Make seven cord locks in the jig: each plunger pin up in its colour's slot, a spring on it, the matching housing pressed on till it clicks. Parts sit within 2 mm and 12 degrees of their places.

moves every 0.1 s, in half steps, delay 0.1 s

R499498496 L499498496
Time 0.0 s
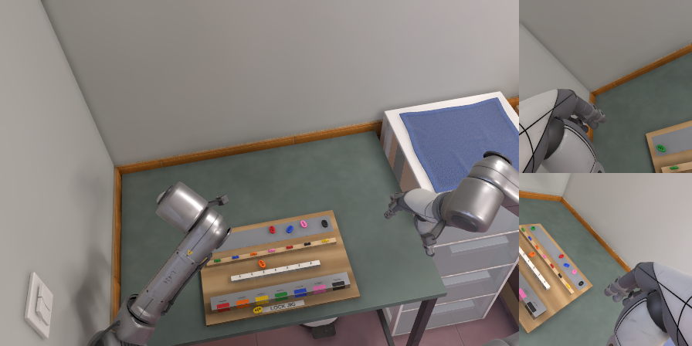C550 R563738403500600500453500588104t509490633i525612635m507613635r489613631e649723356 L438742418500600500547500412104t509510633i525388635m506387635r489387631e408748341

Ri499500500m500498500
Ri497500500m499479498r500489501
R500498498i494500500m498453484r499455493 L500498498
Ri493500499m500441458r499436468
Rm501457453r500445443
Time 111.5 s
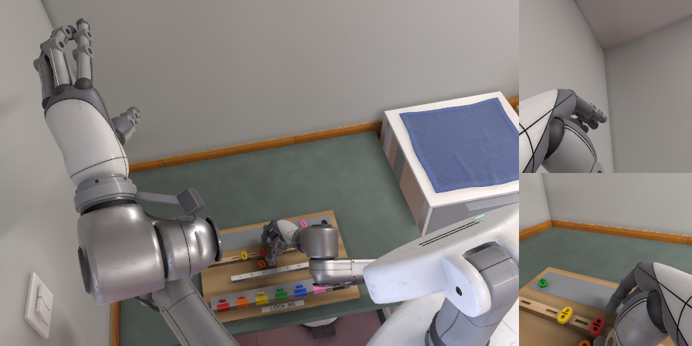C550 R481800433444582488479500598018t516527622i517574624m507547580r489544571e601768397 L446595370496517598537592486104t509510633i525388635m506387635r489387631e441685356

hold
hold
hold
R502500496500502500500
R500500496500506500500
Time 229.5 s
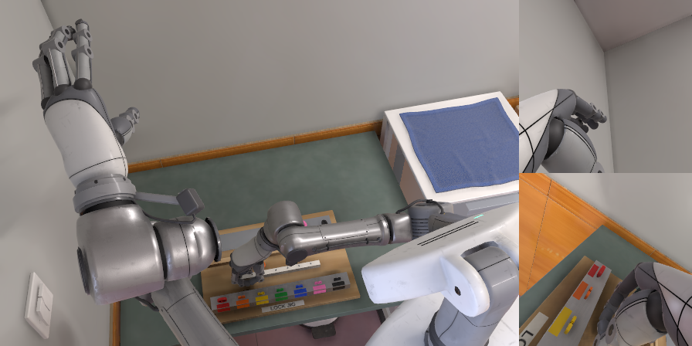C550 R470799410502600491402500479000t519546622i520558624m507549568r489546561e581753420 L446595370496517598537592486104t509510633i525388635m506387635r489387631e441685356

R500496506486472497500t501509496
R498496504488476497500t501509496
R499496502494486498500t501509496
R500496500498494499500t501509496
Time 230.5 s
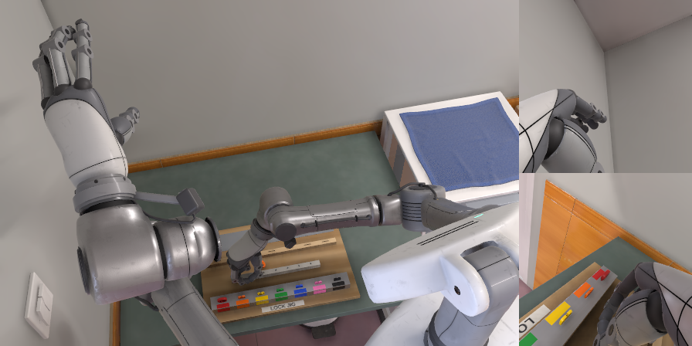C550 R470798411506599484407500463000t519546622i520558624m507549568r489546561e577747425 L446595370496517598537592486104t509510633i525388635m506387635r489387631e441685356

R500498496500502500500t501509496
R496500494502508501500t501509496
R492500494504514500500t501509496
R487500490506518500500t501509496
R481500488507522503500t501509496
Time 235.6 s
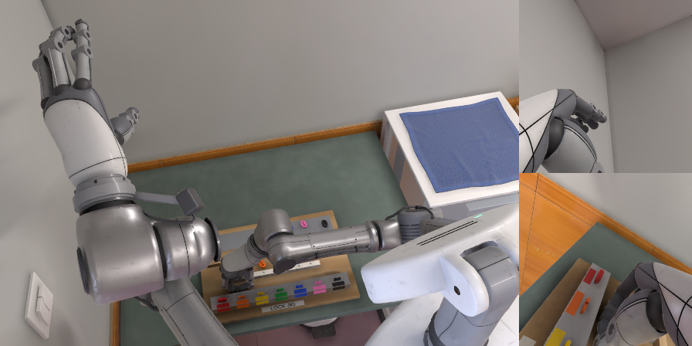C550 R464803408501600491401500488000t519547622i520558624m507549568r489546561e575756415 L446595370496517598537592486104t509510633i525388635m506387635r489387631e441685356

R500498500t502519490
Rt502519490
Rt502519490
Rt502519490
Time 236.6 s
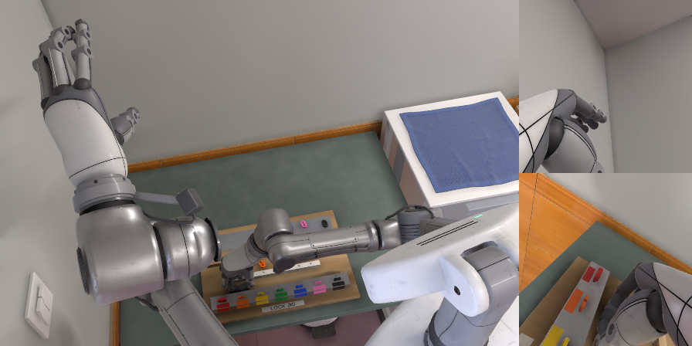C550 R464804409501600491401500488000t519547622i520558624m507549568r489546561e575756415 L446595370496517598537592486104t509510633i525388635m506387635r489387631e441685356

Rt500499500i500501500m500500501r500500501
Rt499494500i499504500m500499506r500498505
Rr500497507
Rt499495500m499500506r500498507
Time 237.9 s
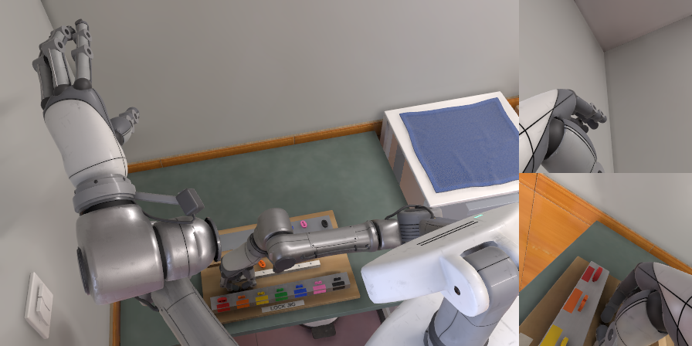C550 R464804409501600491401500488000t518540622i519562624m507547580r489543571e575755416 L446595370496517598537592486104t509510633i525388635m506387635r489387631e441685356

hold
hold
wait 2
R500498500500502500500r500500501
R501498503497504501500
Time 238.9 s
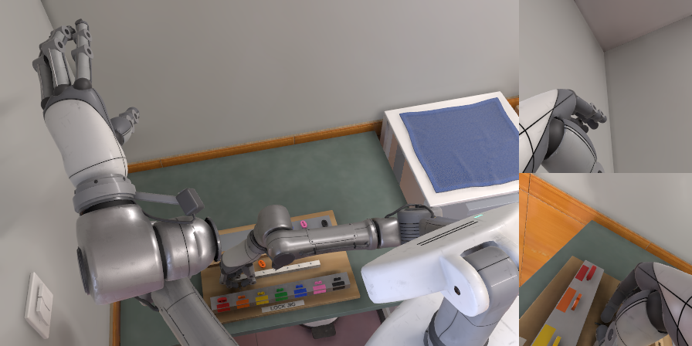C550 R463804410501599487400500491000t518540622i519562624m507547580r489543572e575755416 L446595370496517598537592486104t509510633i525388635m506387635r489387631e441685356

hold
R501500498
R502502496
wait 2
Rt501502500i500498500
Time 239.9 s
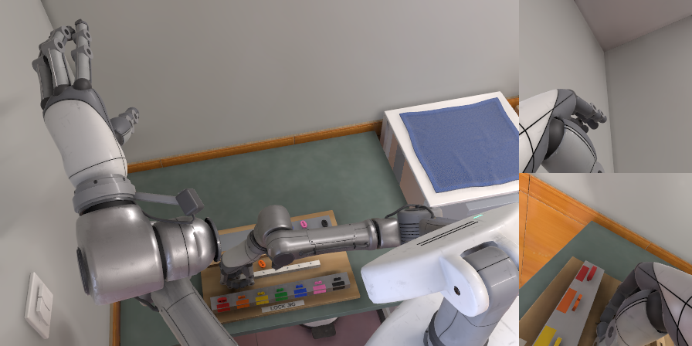C550 R463804410501599487400500491000t519544623i519559624m507547580r489543572e575755416 L446595370496517598537592486104t509510633i525388635m506387635r489387631e441685356

Rt501505498i501494497m500500498r500500497
Rt500503499i500496498m500500496
Rt500503499r500500497
Rt501504499i501496499m500500497r500500497
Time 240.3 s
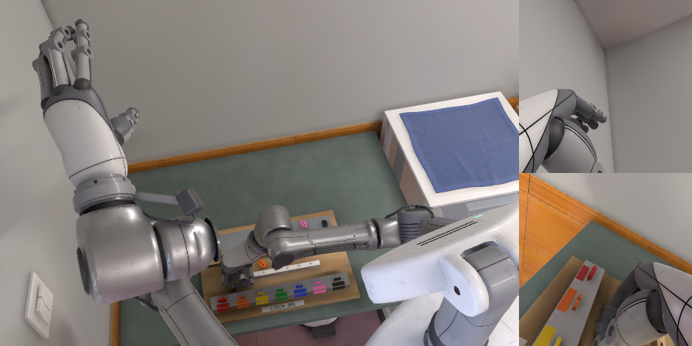C550 R463804410501599487400500491000t519545622i519558624m507547577r489543569e575756416 L446595370496517598537592486104t509510633i525388635m506387635r489387631e441685356

Rt501505498i501495498m500500497r500500497
Rm500500497r500500497
Rm500500497r500500497
Rm500500497r500501497
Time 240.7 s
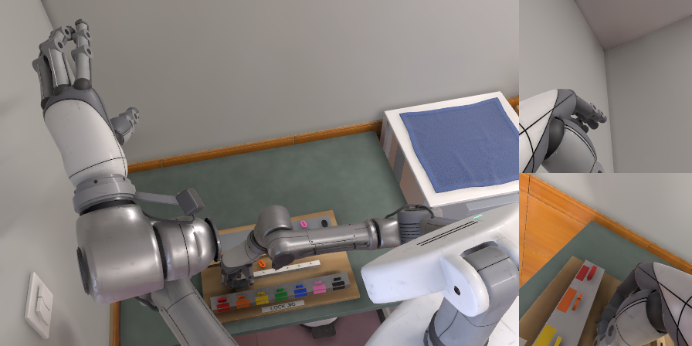C550 R463804410501599487400500491000t519545622i520557624m507547573r489544565e575755416 L446595370496517598537592486104t509510633i525388635m506387635r489387631e441685356

Rm500500497
Rm500501498
R501496498m500501498r500501499
hold
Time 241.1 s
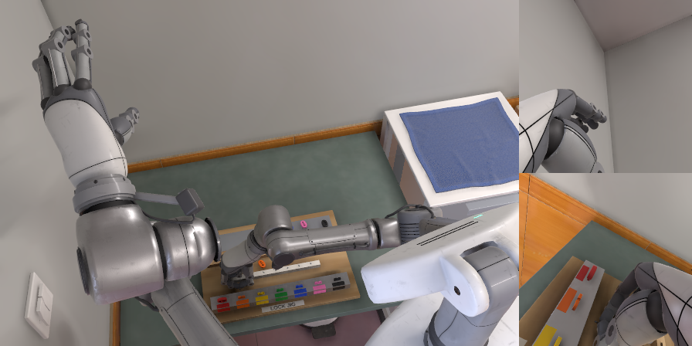C550 R463804410501599487400500491000t519545622i520557624m507548570r489545563e575755416 L446595370496517598537592486104t509510633i525388635m506387635r489387631e441685356

R501494498r500501499
R502496496
R502496494
R503498493
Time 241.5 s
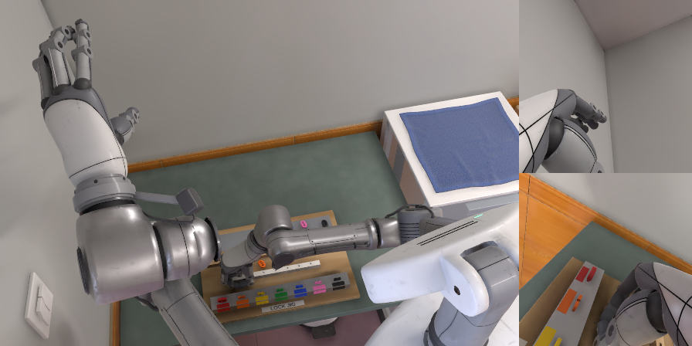C550 R463804410501599487400500491000t519545622i520557624m507548569r489546562e575756416 L446595370496517598537592486104t509510633i525388635m506387635r489387631e441685356

R502498490
hold
hold
Rt500503499i500497499m500500501r500500501
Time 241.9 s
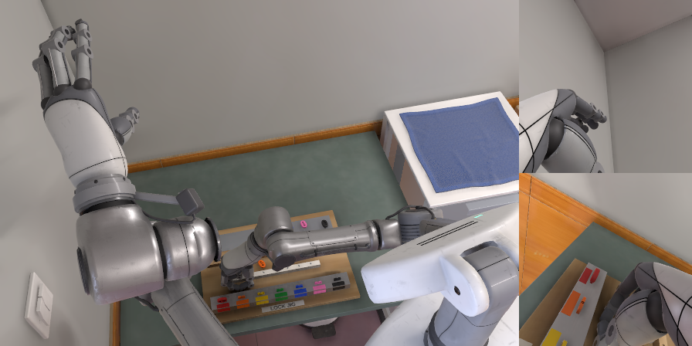C550 R464804409501599487400500491000t519545622i520557624m507548569r489546562e576756415 L446595370496517598537592486104t509510633i525388635m506387635r489387631e441685356

Rt500502499i500498499m500500502r500500502
Rm500500503r500499502
Rr500499502
Rm500500502
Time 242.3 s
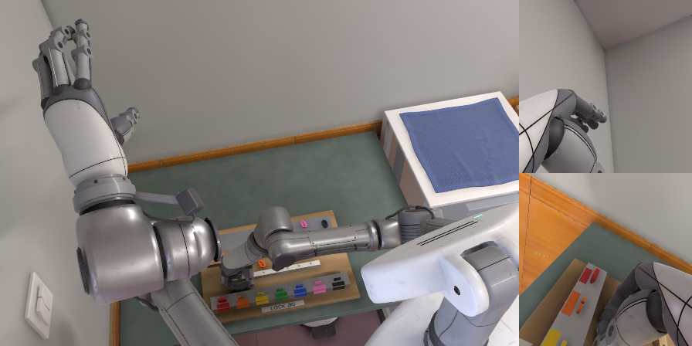C550 R464804409501599487400500491000t519545622i519558624m507548572r489545565e576756415 L446595370496517598537592486104t509510633i525388635m506387635r489387631e441685356

R502498501
R500498504
R500498506
R500498506
hold
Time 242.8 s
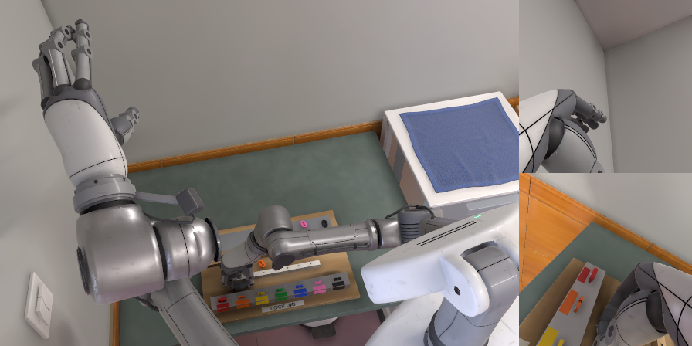C550 R463804410501599487400500491000t519545622i519558624m507548573r489545565e575755416 L446595370496517598537592486104t509510633i525388635m506387635r489387631e441685356

hold
hold
R501496498t500501499i500499499m500500501r500500501
R501496498503500499500t499497500i500502500m499499503r500499503
R502496494508494501500t499494500i500505500m499499506r500499506
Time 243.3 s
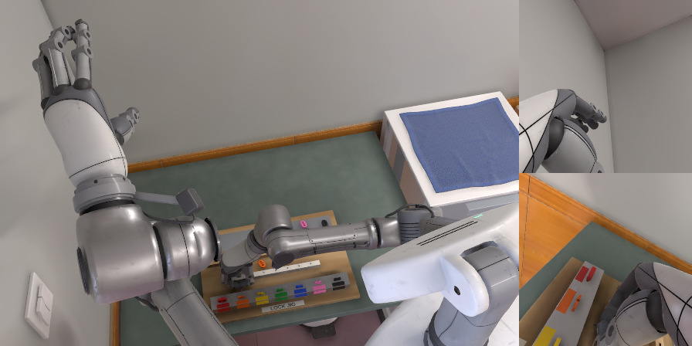C550 R463803410501599487400500491000t519545622i519558624m507548573r489545565e575755416 L446595370496517598537592486104t509510633i525388635m506387635r489387631e441685356

R504498491514488502500t499493500i499505500
R504500491513490501500t499495500m500500505r500500504
R502500496t500498500
R501502498i500501500
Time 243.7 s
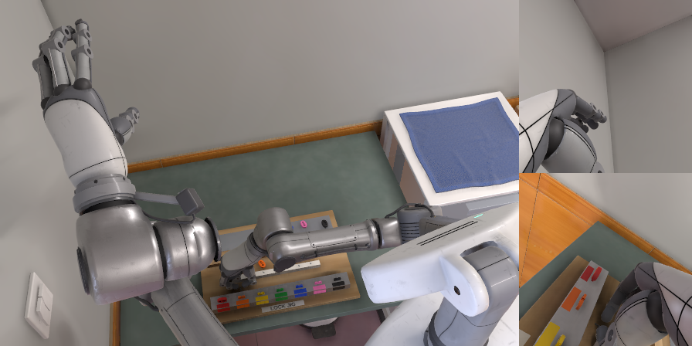C550 R464803409501600495401500485001t518538622i519563624m507547580r489544571e575755416 L446595370496517598537592486104t509510633i525388635m506387635r489387631e441685356

R503504499
hold
R501502498t500501500
Ri500499500
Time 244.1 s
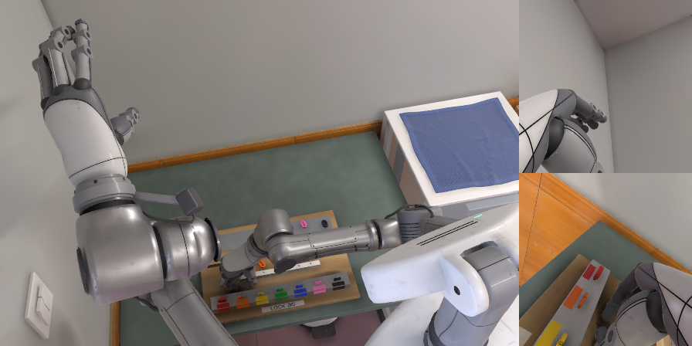C550 R464804410501600495401500485001t518538622i519564623m507547581r489544572e575755416 L446595370496517598537592486104t509510633i525388635m506387635r489387631e441685356

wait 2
R503500499498500499500i500499501
hold
R503502499498500499500
R503502499
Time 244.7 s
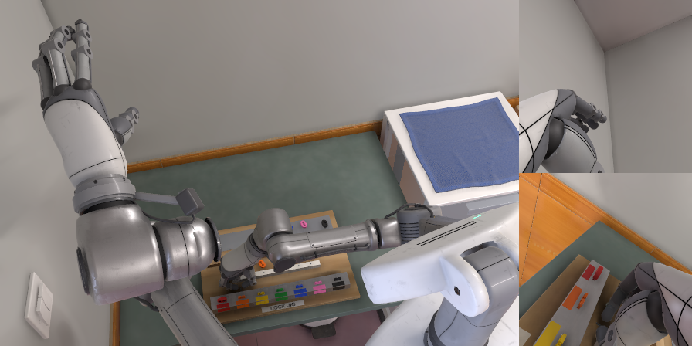C550 R464804410501600494401500485000t518539622i519563624m507547581r489544572e575755416 L446595370496517598537592486104t509510633i525388635m506387635r489387631e441685356

Rt500503500i500498500
Rt500504500i500496500
R503502499500500500500
Rt500504500
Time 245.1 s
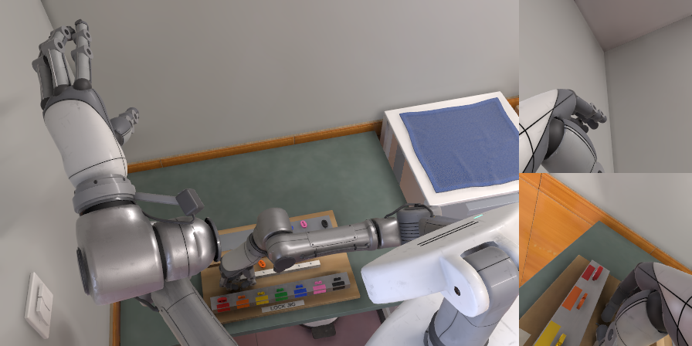C550 R463804410501600493401500485000t518541622i519562624m507547580r489544572e575755416 L446595370496517598537592486104t509510633i525388635m506387635r489387631e441685356

Rt501504500i501496500
hold
Ri500496500
Ri500499499
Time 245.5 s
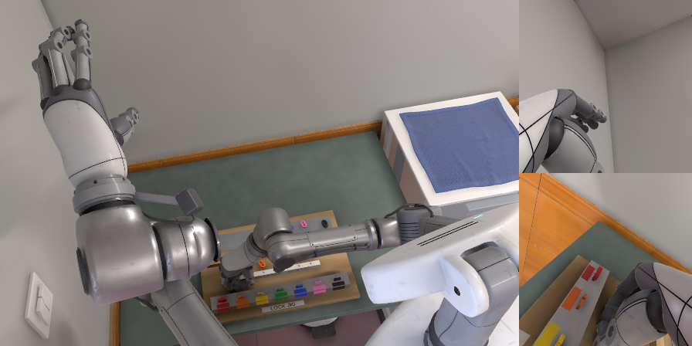C550 R463804410501600493401500486000t519545622i520560624m507547580r489544572e575755416 L446595370496517598537592486104t509510633i525388635m506387635r489387631e441685356

Rt501504498i501496497m500500497r500500497
Rt501505498i501496497m500500496
Rr500500497
Rt500502500i500498500m500500497r500500497
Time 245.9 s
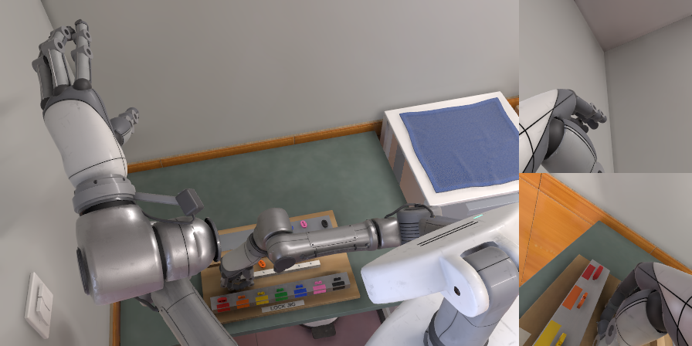C550 R464804410501600493401500486000t519547621i520559623m507547577r489544569e575755416 L446595370496517598537592486104t509510633i525388635m506387635r489387631e441685356

Rt500503499i500496499m500500497r500500497
Rm500500497r500500497
Rt501504499m500500497r500500497
R503500499m500500497r500501497
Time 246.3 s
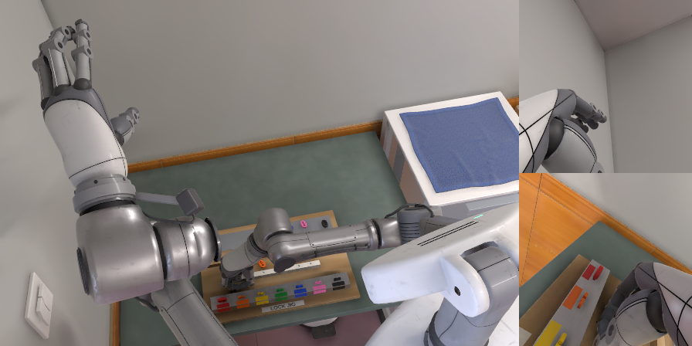C550 R464804409501600493401500485000t519546622i519559623m507547574r489544566e575755416 L446595370496517598537592486104t509510633i525388635m506387635r489387631e441685356

Rt501508497i502491496m500501498
Rt501514493i503485492m500501498r500501499
R503498499t502517491i504482490m500501498r500501498
Rt502517491i503482489m500501497
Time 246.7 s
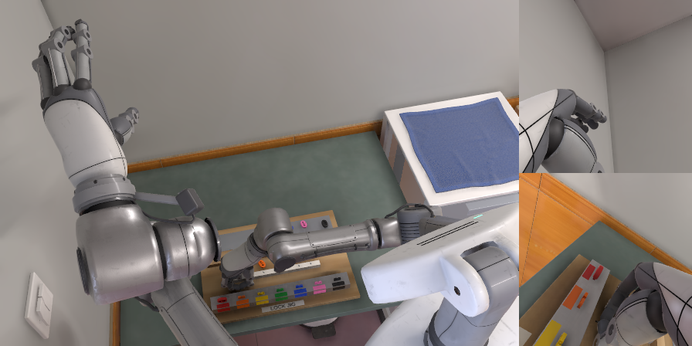C550 R464804410501600493401500485000t519547622i520559623m507548571r489545563e575755416 L446595370496517598537592486104t509510633i525388635m506387635r489387631e441685356

Rt502518491r500501498
R501498498t502518491
Rt501513494i502487493m500500499r500501499
Rt501507497i501492496
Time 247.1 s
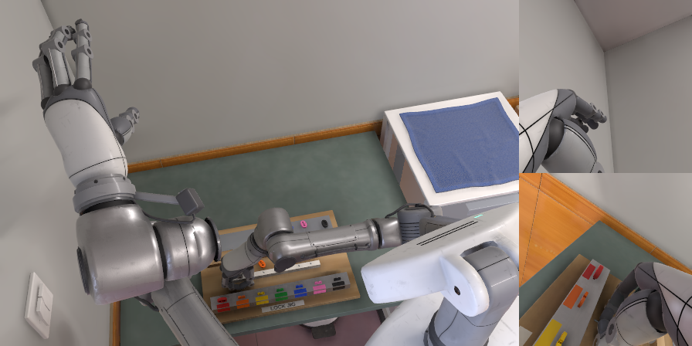C550 R464804410501600493401500486000t519547622i520558623m507549568r489546561e576755416 L446595370496517598537592486104t509510633i525388635m506387635r489387631e441685356

Rt501507497
Rt500508497i501491496
Rt501511495i502489494
Rt501513494i502487493
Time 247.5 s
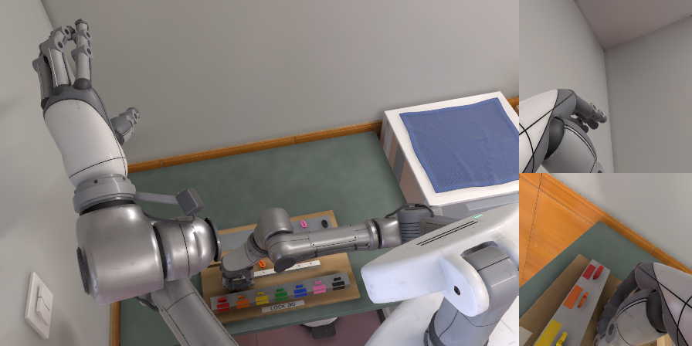C550 R464804410501600493401500485000t519547622i519558623m507548568r489547560e575755416 L446595370496517598537592486104t509510633i525388635m506387635r489387631e441685356

Rt502515493i503485492
Rt502516492i502484490
Rt501514493i501485491m500500501r500500501
R501496498t501504497i501494496m500499505r500498504
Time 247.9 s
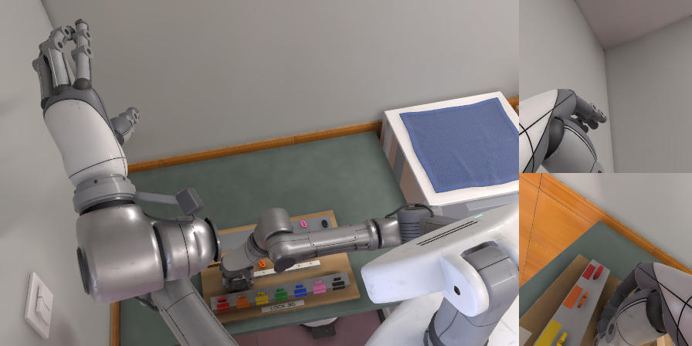C550 R464804410501600493401500485000t519547622i520557623m507548568r489547560e575755416 L446595370496517598537592486104t509510633i525388635m506387635r489387631e441685356

Rt499494500i499503499m500499506r500497507
R501494498t498490501i498507501m500498509r500499506
R502494496496500500500i499507501m500498506r500499506
R501496492487502499500r500499505
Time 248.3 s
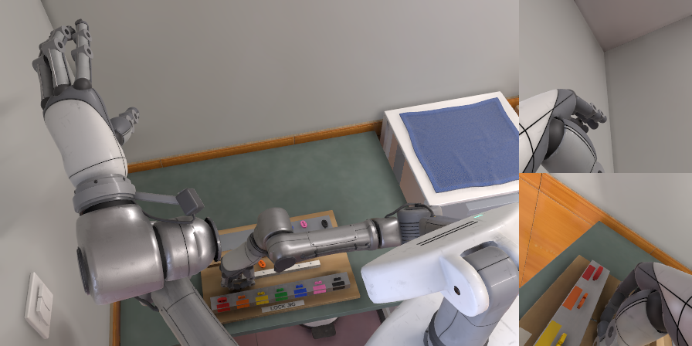C550 R464803409501600493401500485000t518541622i519562623m507546576r489544567e575755416 L446595370496517598537592486104t509510633i525388635m506387635r489387631e441685356

R501498487488504497500m500500502
R500498485
R501498487498500499500i500499500m500501502
R501500492t500501500
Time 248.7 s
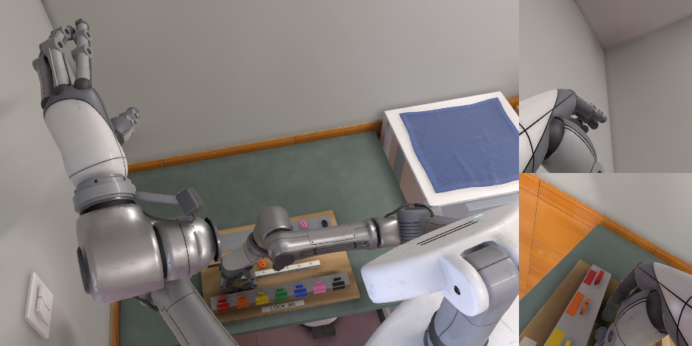C550 R464803407502599487401500487002t518537622i519565624m507546579r489543571e575755416 L446595370496517598537592486104t509510633i525388635m506387635r489387631e441685356

R502502496
hold
R501502498
R501502498
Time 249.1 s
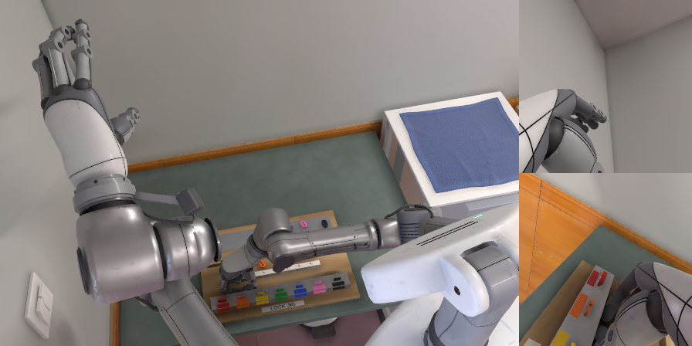C550 R464804406502599486401500487001t518538622i519564624m507546580r489543571e575755416 L446595370496517598537592486104t509510633i525388635m506387635r489387631e441685356

hold
hold
Rt501503500i500498500
Rt501505500i500497500
hold
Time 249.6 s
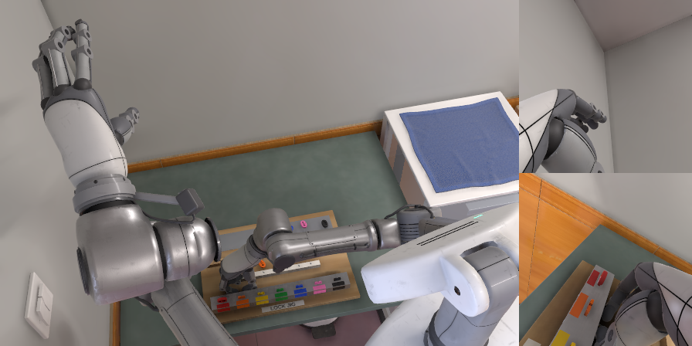C550 R464804406502599486401500487000t518540622i519563624m507546580r489543571e575755416 L446595370496517598537592486104t509510633i525388635m506387635r489387631e441685356

Rt501505500i500496500
hold
Ri500496500
hold
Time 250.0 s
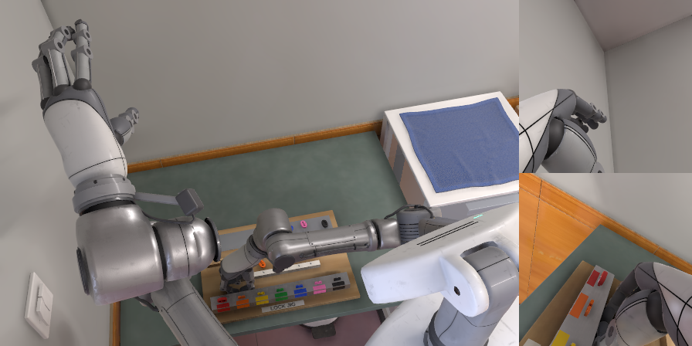C550 R464804406502599486401500487000t519545622i519561624m507546580r489543571e575755416 L446595370496517598537592486104t509510633i525388635m506387635r489387631e441685356

Rt500501500i500496500
Rt501505498i501497498r500500499
Rt502512495i502490494m500500497r500500497
Rt504518492i504484490m500500496
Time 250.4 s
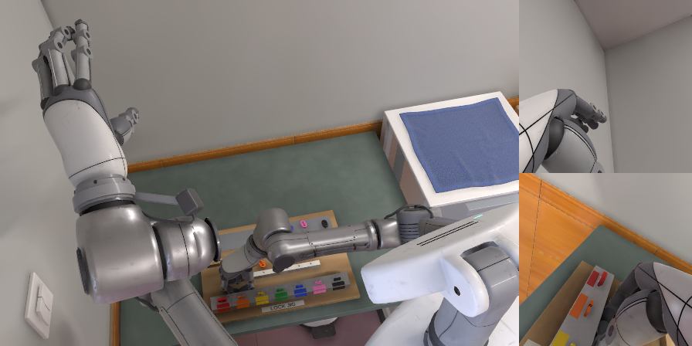C550 R464804406502599486401500487000t519546622i519559624m507546580r489543571e575755416 L446595370496517598537592486104t509510633i525388635m506387635r489387631e441685356

Rt503516492i503485491r500500497
Rm500500497r500500497
Rm500500497r500500497
Rt502516492i503485492m500500497r500500497
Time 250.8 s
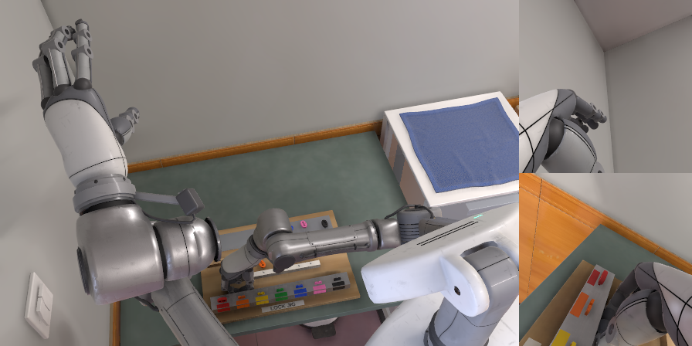C550 R464804406502599486401500487000t519547622i519558623m507547575r489543567e575755416 L446595370496517598537592486104t509510633i525388635m506387635r489387631e441685356

Rt502517491i503484491m500500497r500501497
R501496498t502517491m500500497r500501497
Rt502515492i503486492m500500497r500501497
R501494498t502515492m500501497r500501498
